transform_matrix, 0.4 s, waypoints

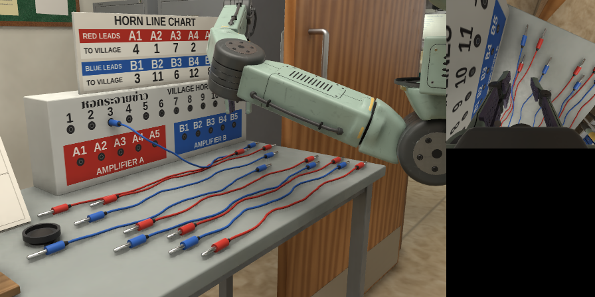R 763 -177 135, 2 -5 -100, -94 -33 0, 38. Base. Camera 31 766 324, 62 -74 -25, -77 -64 -1
matrix: 0.332 -0.943 0.015 0.763 -0.942 -0.332 -0.051 -0.177 0.053 0.003 -0.999 0.135; gripper: 0.038
base: 0.000 0.000 0.000

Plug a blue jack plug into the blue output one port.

matrix: 0.107 -0.994 0.010 0.780 -0.993 -0.108 -0.050 -0.243 0.051 -0.005 -0.999 0.054
